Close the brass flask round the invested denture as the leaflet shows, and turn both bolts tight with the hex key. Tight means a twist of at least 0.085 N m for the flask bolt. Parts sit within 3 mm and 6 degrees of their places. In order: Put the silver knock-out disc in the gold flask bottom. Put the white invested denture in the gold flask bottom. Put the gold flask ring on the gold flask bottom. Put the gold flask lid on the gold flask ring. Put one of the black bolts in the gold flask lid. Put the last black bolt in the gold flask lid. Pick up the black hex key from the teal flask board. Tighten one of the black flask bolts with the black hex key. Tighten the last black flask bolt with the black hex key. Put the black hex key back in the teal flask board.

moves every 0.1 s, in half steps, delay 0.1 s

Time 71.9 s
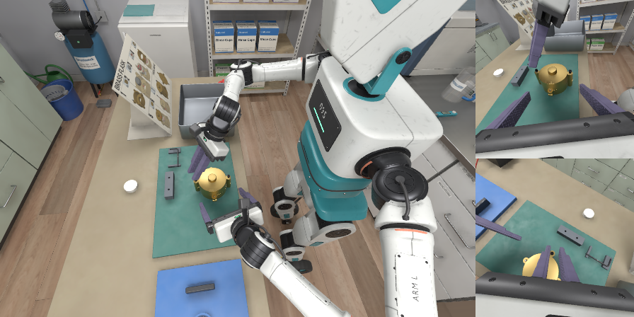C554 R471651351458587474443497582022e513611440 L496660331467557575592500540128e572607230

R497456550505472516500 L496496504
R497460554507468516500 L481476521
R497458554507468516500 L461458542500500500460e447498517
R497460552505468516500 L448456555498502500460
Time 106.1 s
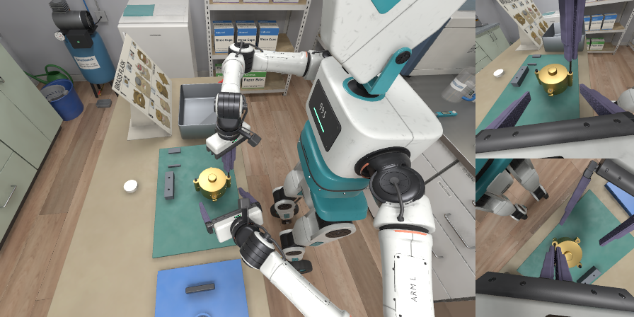C554 R502649353500600500414500449005e510591427 L496660331467557575592500540128e573611230

R500500500500606500500
R500500500500604500500
R500500500500604500500
R500500498500606500500
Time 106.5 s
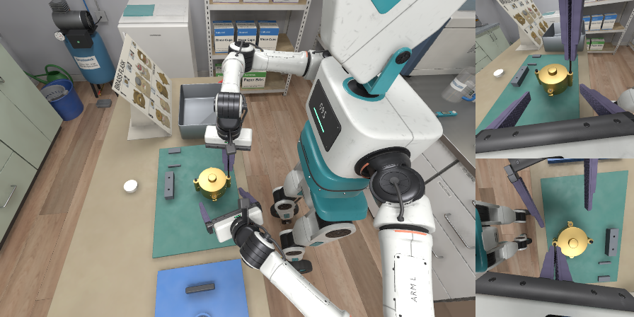C554 R502649353501600500404500527005e510591427 L496660331467557575592500540128e573611230

R500500498500606502500
R500500498500606502500
R500500498498606500500
R500500498498606500500
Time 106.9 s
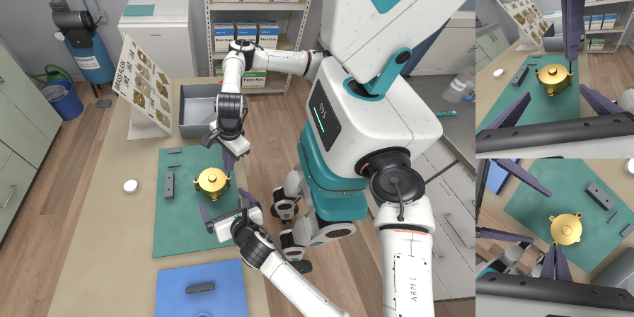C554 R502649353500600501454500589005e510589427 L496660331467557575592500540128e573611230

R500500498498604500500
R500500498500604500500
R500500498500606500500
R500500498500606500500
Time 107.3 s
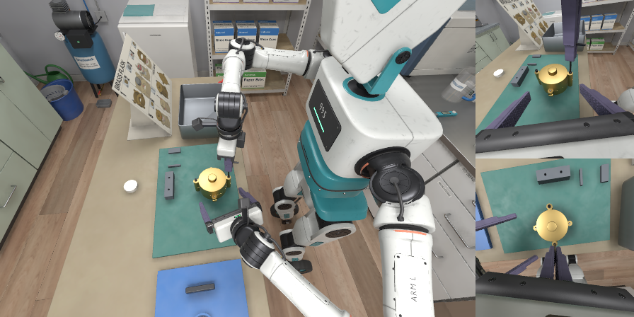C554 R502649353500600500533500594005e511588427 L496660331467557575592500540128e573611230

R500500500498606500500
R500500500498598500500
R500494498500560500500
R500486498500512500500
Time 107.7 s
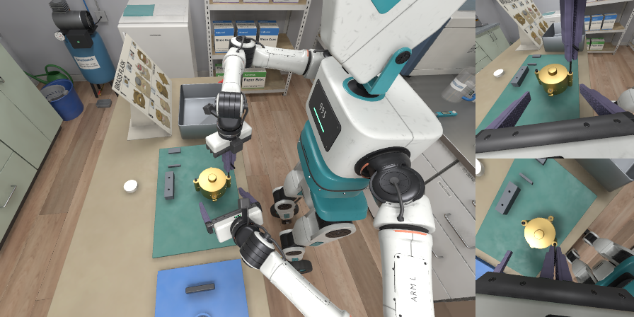C554 R502649353500600500588500547005e511587427 L496660331467557575592500540128e573611230

R500486498500458500500
R500496502500416500500
R500502502500398500500
R500500502500396500500
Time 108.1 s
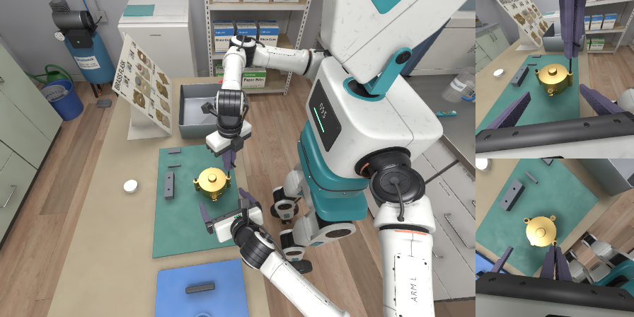C554 R502647353500600500563500578005e511587427 L496660331467557575592500540128e573611230

R500500500500396500500
R500500500500394500500
R500500500500394502500
R500500500500396502500
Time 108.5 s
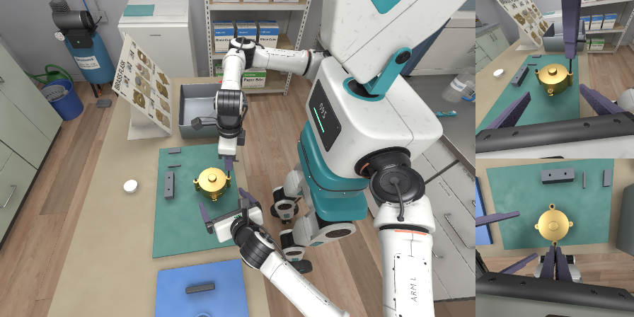C554 R502647353500600500486500599005e510589427 L496660331467557575592500540128e573611230

R500500502500396500500
R500500500500394500500
R498502500500394500500
R500502500500394500500
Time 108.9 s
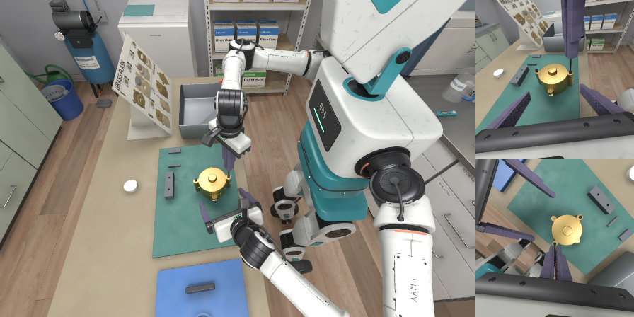C554 R502647353500600500419500558005e510590427 L496660331467557575592500540128e573611230

R500500500500394500500
R500500500500394500500
R500500500500394500500
R500500500500394500500
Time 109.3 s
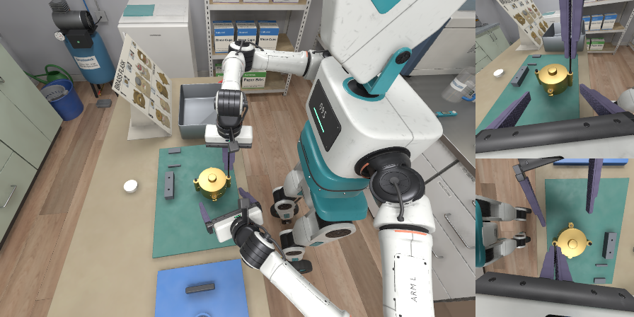C554 R502647353500600500402500481005e510591427 L496660331467557575592500540128e573611230

R500500500500396500500
R500500500502396500500
R500500500502394500500
R500500500500394500500
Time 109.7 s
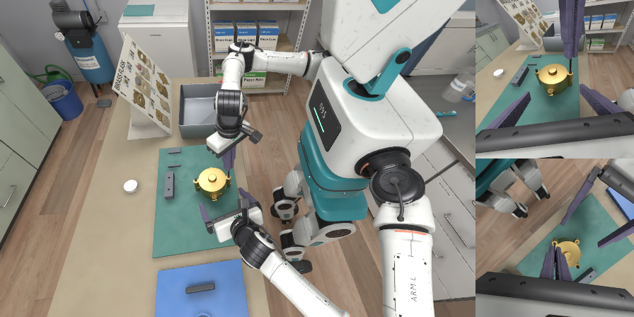C554 R502647353500600500447500415005e510592426 L496660331467557575592500540128e573611230

R500502500500394500500
R500502500500394500500
R500500498500394500500
R500500498500394500500
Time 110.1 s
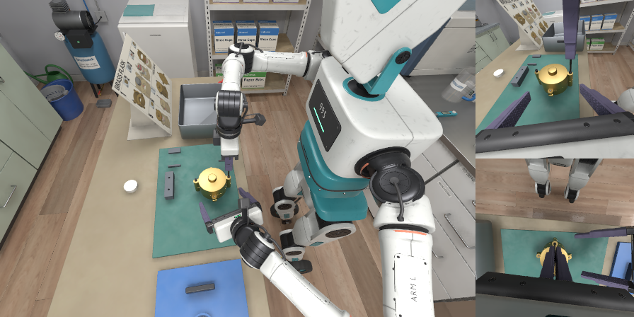C554 R502647353500600500525500403005e510592426 L496660331467557575592500540128e573611230

R500500500500396500500
R500500500500402500500
R500502500500440500500
R500506500500480502500
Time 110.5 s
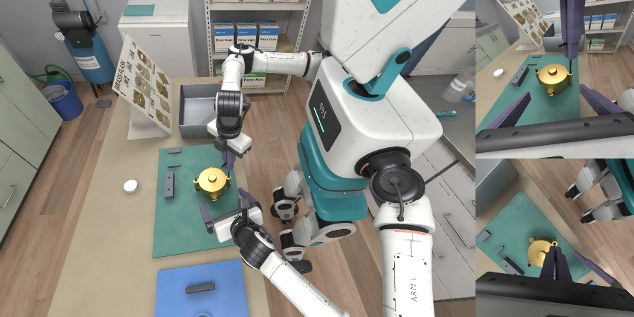C554 R502647353500600500584500446005e510593426 L496660331467557575592500540128e573611230

R500508500
R500506500500500500500
hold
hold
